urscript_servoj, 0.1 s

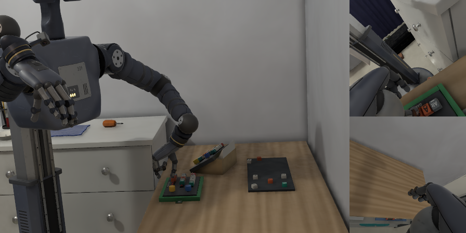R joints 36 100 -15 117 -88 72 -155, 435 -428 442, 0 0 -100, 100 0 0, 96, tips 15 -12 123, 21 106 124, 4 106 125, -13 107 122, -28 104 102. L joints 2 66 -37 117 82 -92 -117, 217 319 50, -1 5 -100, 91 42 2, 20, tips 15 -23 124, 15 -72 126, 7 -43 74, -9 -40 66, -21 -39 60. Torso joints 793. Base. Camera 1296 -1282 675, -53 83 -21, 85 52 -7
servoj([0.6363, 1.7448, -0.2551, 2.0412, -1.5307, 1.2577, -2.6989]) # right
rq_move(0) # right
set_thumb([0.015, -0.012, 0.123]) # right
set_index([0.021, 0.106, 0.124]) # right
set_middle([0.004, 0.106, 0.125]) # right
set_ring([-0.013, 0.107, 0.122]) # right
set_little([-0.028, 0.104, 0.102]) # right
servoj([0.0266, 1.1493, -0.6509, 2.0378, 1.4354, -1.6004, -2.0458]) # left
rq_move(202) # left
set_thumb([0.015, -0.023, 0.124]) # left
set_index([0.015, -0.072, 0.126]) # left
set_middle([0.007, -0.043, 0.074]) # left
set_ring([-0.009, -0.040, 0.066]) # left
set_little([-0.021, -0.039, 0.060]) # left
set_torso([0.793])
set_base([0.000, 0.000, 0.0000])

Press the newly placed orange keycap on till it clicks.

servoj([0.6129, 1.7194, -0.2128, 2.0410, -1.5479, 1.2873, -2.6892]) # right
servoj([0.0214, 1.1308, -0.6647, 1.9982, 1.4208, -1.5892, -2.0749]) # left
rq_move(200) # left
set_thumb([0.015, -0.022, 0.124]) # left
set_middle([0.007, -0.043, 0.073]) # left
set_ring([-0.009, -0.040, 0.065]) # left
set_base([0.000, 0.000, -0.0001])
